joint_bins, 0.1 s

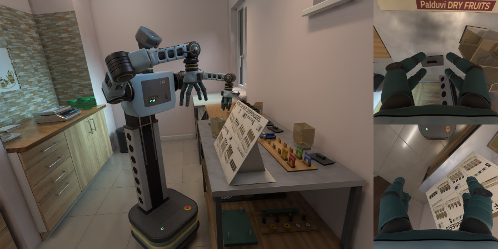R joints 116 20 -90 94 115 -96 -14, 411 -18 320, 0 0 -100, 0 100 0, 112, tips 19 -66 131, 19 66 131, -19 66 131, -19 -66 131. L joints 81 122 -89 112 -83 91 -56, 215 540 140, -13 -12 -98, 70 -71 0, 38, tips 19 27 131, 19 -27 131, -19 -27 131, -19 27 131. Torso joints 670. Base. Camera 1021 -686 494, -68 67 -30, 72 69 -9

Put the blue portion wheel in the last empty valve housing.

128 128 128 128 128 128 128 255 128 128 128 128 128 128 128 128 128 128 128 128 132 117 132 131 128 132 142 85 128 128 128 128 128 128 128 128 128 128 128 128 128 128 128 128
